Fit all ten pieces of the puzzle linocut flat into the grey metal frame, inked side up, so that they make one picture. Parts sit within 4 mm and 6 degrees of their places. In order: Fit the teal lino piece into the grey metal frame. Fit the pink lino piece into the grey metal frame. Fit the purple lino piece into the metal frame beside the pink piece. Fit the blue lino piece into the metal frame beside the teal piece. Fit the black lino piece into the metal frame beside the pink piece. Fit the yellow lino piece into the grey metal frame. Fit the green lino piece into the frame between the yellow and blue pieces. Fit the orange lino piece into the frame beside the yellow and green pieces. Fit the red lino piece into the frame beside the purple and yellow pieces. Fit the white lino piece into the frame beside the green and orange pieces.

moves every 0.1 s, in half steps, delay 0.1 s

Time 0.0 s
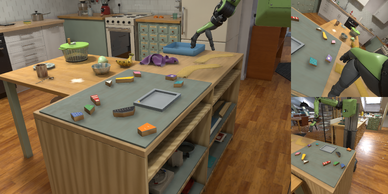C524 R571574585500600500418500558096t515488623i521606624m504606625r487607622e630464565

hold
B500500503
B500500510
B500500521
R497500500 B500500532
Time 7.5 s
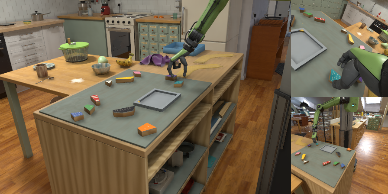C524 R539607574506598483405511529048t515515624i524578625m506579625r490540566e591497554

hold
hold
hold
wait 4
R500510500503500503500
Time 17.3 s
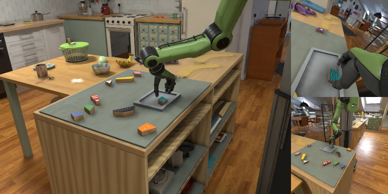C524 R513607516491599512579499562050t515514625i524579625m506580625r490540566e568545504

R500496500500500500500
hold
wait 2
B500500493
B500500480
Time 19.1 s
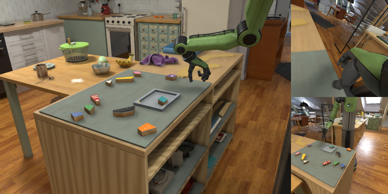C524 R563607554498599515599499517050t515514625i524579625m506580625r490540566e606545518

R498500499 B502500498
B511500517
B522501537
R492500500 B531501552
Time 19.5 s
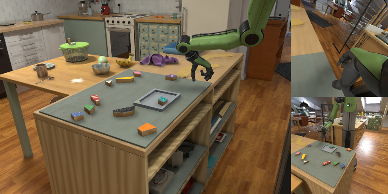C524 R559607554497599515598500518050t515514625i524579625m506580625r490540566e598545518

B535502557
R494500499500498500500 B534502555
B527501544
R508498499 B516501525
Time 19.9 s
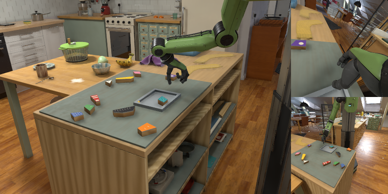C524 R524607545495599514594500535050t515514625i524579625m506580625r490540566e572545517

R510498501
hold
hold
R500500500500502500500
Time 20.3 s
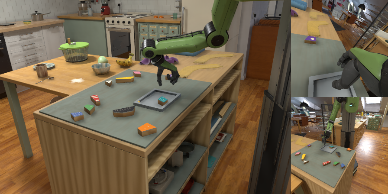C524 R520607544495599514593500538050t515514625i524579625m506580625r490540566e569545517

R496500498
hold
hold
hold
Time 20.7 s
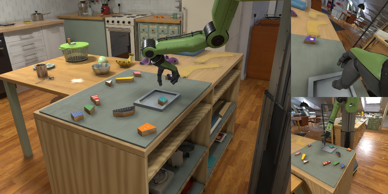C524 R520607544495599514593499537050t515514625i524579625m506580625r490540566e569545517

R493494512500496500500
R480488529498490498500
R465480554498482496500
R452470577496476494500
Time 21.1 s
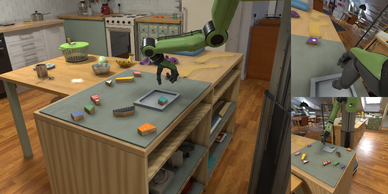C524 R517605548495599513591499542050t515514625i524579625m506580625r490540566e566543520

R445458593496470492500
R441450599494468492500
R443446601494468494500
R443442601494466496500
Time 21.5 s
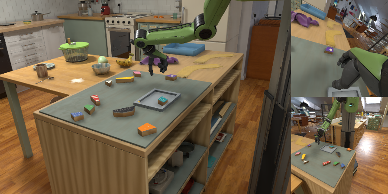C524 R505596568498600508579497561050t515514625i524579625m506580625r490540566e555535530

R445438601496466496500
R447434601496466498500
R449432599496464498500
R451430599496462500500
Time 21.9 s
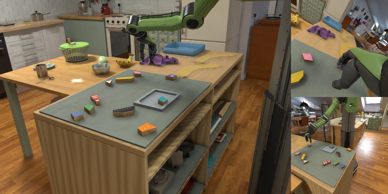C524 R494583590500600503561498579050t515514625i524579625m506580625r490540566e545524539

R453428597498462502500
R455426593500462504500
R460428584502464504500
R468434572504466504500
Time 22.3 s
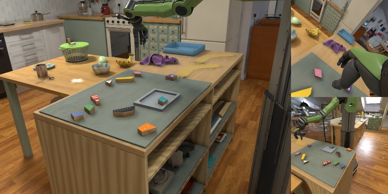C524 R484567611498600500537500593050t515514625i524579625m506580625r490540566e536510545

R477450553504474504500
R486468533504484504500
R493486514
R496496504
